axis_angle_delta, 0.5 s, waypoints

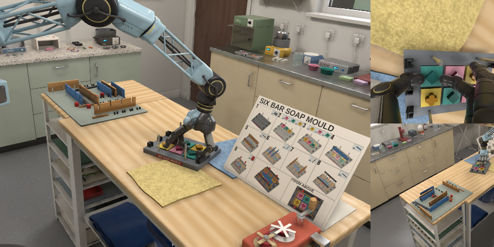R 584 -590 37, -14 14 -98, -2 99 15, 32, tips 0 -29 158, 30 97 176, 0 26 161, -30 97 175. Camera -442 -1201 681, 77 49 -40, 55 -83 5

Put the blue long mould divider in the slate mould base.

position: 0.0 0.0 4.9; gripper: 3.1; thumb: 0.0 0.1 0.0; index: 0.0 2.6 -1.7; middle: 0.0 0.0 -0.1; ring: 0.0 2.6 -1.7
